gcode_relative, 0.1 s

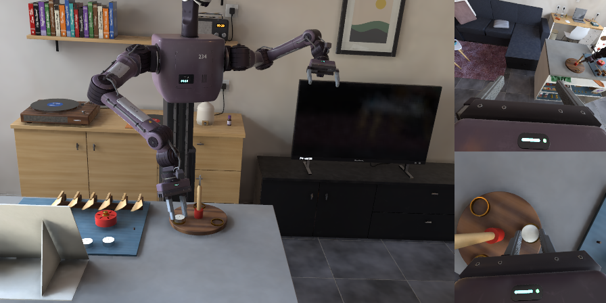R 602 -179 39, 41 10 -91, 22 -97 0, 37. L 274 552 420, 79 -30 -53, -32 -95 5, 110. Base. Camera 2029 -567 855, -87 34 -36, 34 94 5

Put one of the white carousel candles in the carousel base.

T1 G91 G1 X-0.5 Y-0.5 Z-0.7 A0.0 B0.0 C0.0 S59.8
